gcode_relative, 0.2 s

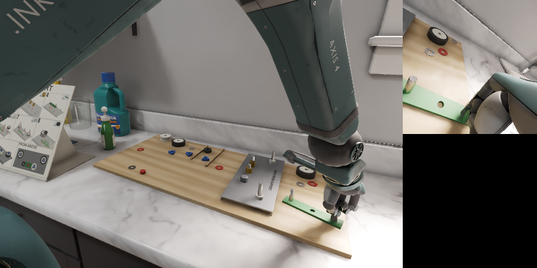R 611 -250 27, 0 0 -100, 90 -44 0, 0, tips 21 44 80, 18 45 124, 6 44 75. Base. Camera 103 -232 362, 76 55 -34, 60 -80 3

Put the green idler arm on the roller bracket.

G91 G1 X23.6 Y5.7 Z0.3 A0.1 B0.1 C1.3 S0.0
M100 (index) -0.2 1.5 0.8
